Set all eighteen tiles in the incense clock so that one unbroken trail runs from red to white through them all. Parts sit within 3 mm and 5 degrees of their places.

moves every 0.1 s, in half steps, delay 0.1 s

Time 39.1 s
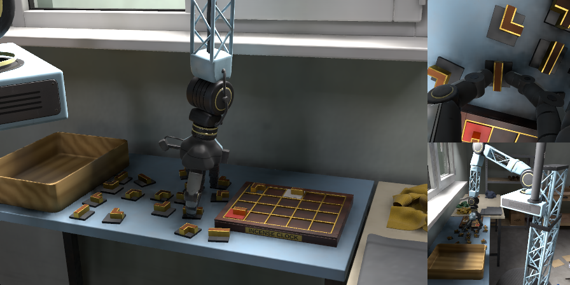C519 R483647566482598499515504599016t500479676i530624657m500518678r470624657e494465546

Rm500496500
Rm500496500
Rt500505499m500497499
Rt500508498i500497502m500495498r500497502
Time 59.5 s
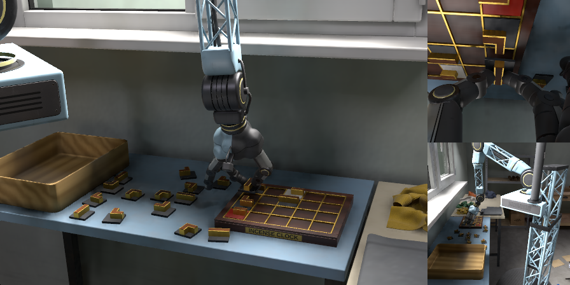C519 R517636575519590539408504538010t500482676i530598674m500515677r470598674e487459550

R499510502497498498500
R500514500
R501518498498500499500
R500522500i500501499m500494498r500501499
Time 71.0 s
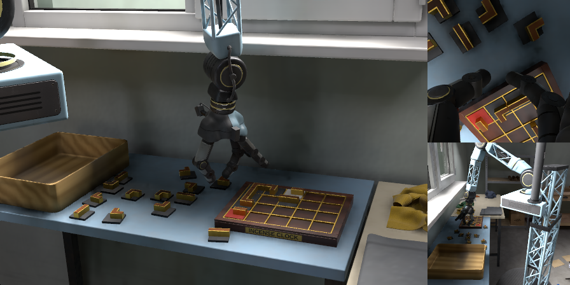C519 R495635583492598516582497558022t500476676i530621661m500521678r470621661e490455543

R376500501496480502500t500500501i500505496m500502501r500505496
R376502501496478502500t500498501
R376504501498478503500
R375508503498478503500
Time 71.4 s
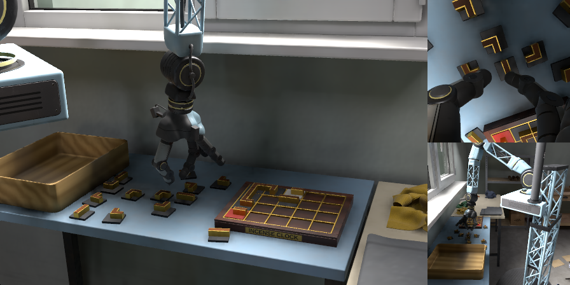C519 R469634583489599512572499570020t500477676i530623659m500520678r470623659e480453552

R378512502498480503500
R378518502497480501500
R381520502499480502500
R395518501498482503500
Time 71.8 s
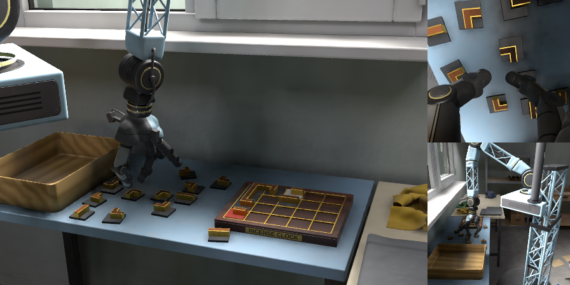C519 R443637584486599509560501580021t500476676i530625657m500521678r470625657e469455565

R417516500498486503500
R442512500499490502500
R462506501499492502500
R484502500
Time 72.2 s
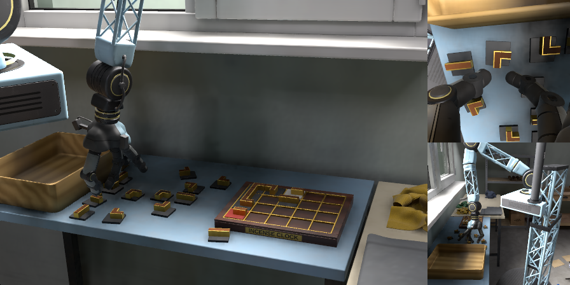C519 R424641584484599506551503586021t500476676i530625657m500521678r470625657e459459575

hold
R500500500
hold
R500502500
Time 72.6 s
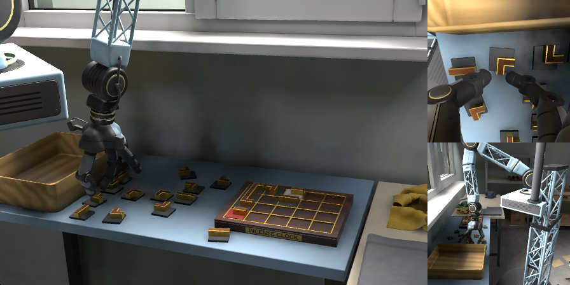C519 R422641584483598505549503587021t500476676i530625657m500521678r470625657e458460576

R502510501502502501500
R501520503
R501526503
R501524503
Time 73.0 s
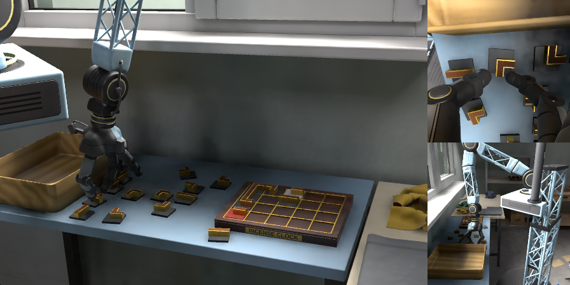C519 R422644585483598506550503587021t500476676i530625657m500521678r470625657e460462576

R500518500500502500500
R501512498t500503500m500498500
Rt500506500m500495500
R500502500501498498500
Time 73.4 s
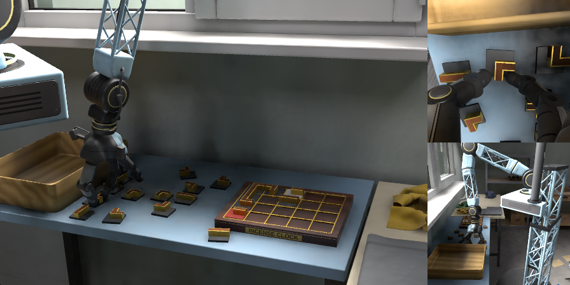C519 R422647585483598506551503586020t500477676i530625657m500520678r470625657e461467578

R500502500500500500500t500506500m500495500
Rt500506499m500495500
Rt500501499m500495500
Rt500504498i500499501m500495498r500499501
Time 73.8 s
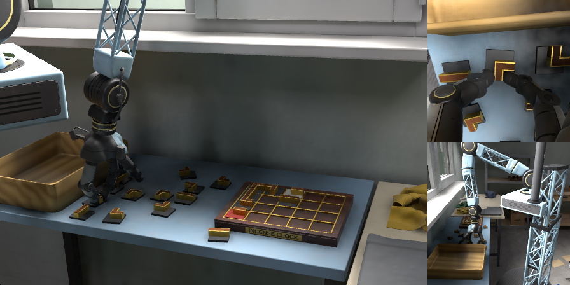C519 R422647585483598506551503586011t500482677i530625657m500516678r470625657e461467578

Rt500508497i500495504m500490496r500495504
Rt500512496i500493506m500487494r500493506
Rt500511496i500493506r500493506
Rt500511496i500492506m500486494r500492506
R500498500i500492506r500492506
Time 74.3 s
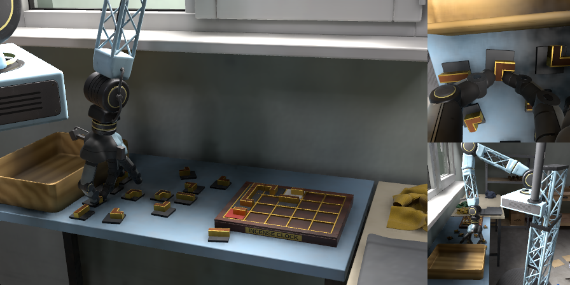C519 R422647585483598506551503586009t500483676i530619662m500515678r470619662e461467578

R500486500t500510496i500492506r500492506
R503472499i500492505r500492505
R524462495501498498500i500492505r500492505
R552460491i500493504r500493504
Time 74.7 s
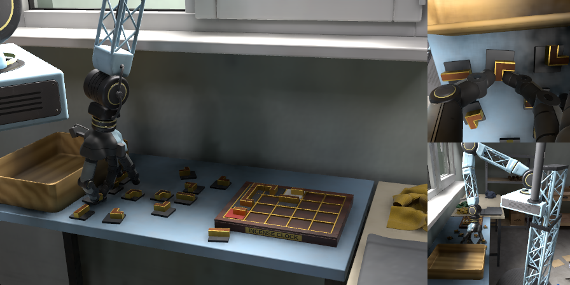C519 R422645585483598506551503586009t500483676i530610669m500515678r470610669e461464577

R586464488502496501500i500493504r500493504
R611470484502496501500
R626476484500496500500i500495503r500495503
R626480484501494498500
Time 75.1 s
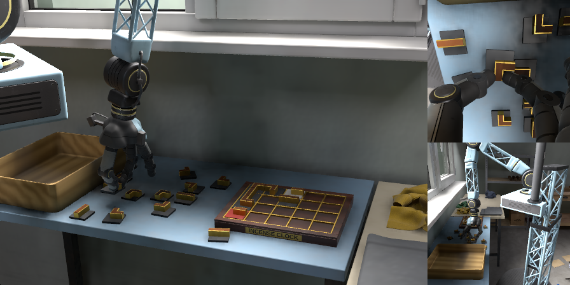C519 R439637582483598507548502587009t500483676i530602673m500515678r470602673e469455566

R623484484501494498500
R626488484501496498500
R628494483503496499500
R627498485503494499500
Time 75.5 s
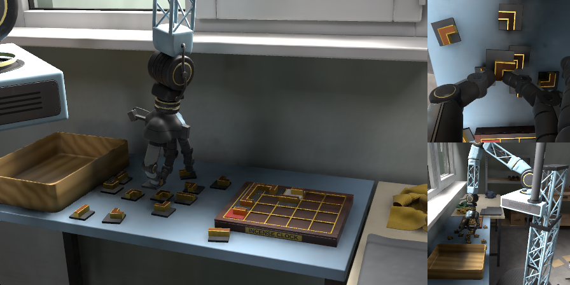C519 R465634579484598507545501589009t500483676i530599675m500515678r470599675e480452552

R626500484e547512451
R626500484501496498500
R626502484501496498500
R627504482501494498500
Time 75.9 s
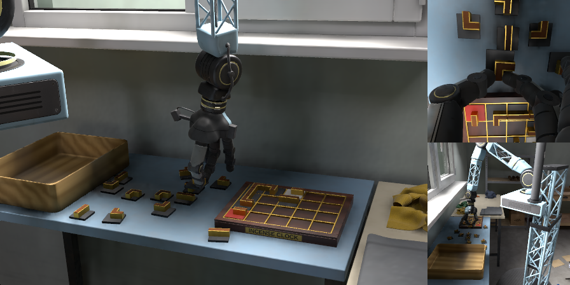C519 R492633576484598508542500591009t500483676i530599675m500515678r470599675e492454540

R626504484502494497500
R621506483502496497500
R606506486501498498500
R589506487501498498500
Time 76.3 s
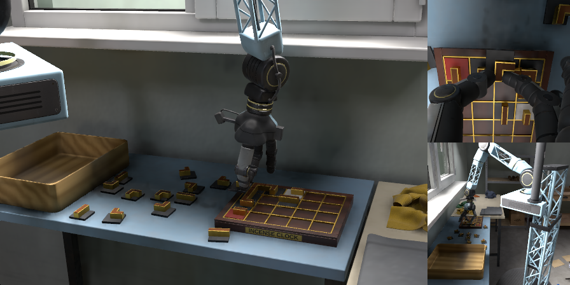C519 R519634572484598508538499593009t500483676i530599675m500515678r470599675e501460530

R562504493501498498500
R538502495501498498500
R515500497
hold
